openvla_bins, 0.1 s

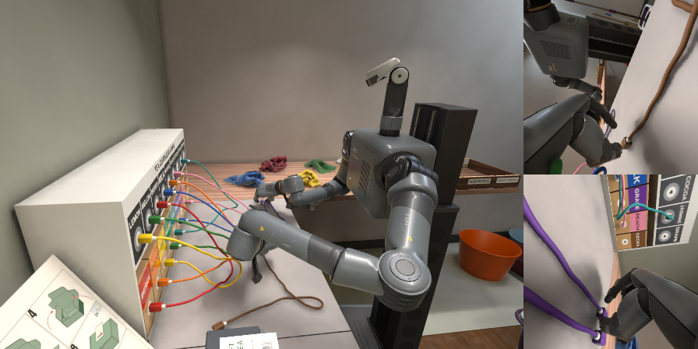R 2 120 1300, -16 44 89, -98 -18 -8, 13, tips 16 26 123, 25 67 125, 6 44 75, -13 40 66. L 9 238 890, -22 44 87, -86 33 -38, 13, tips 16 -26 123, 25 -67 125, 6 -44 74, -13 -40 66. Base. Camera 567, 1 -94 -33

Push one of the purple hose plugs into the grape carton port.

127 130 129 128 128 128 34 128 128 128 128 128 128 128 128 128 128 128 128 128 128 128 128 128 128 33 128 128 128 128 128 128 128 128 128 128 128 128 128 128 128
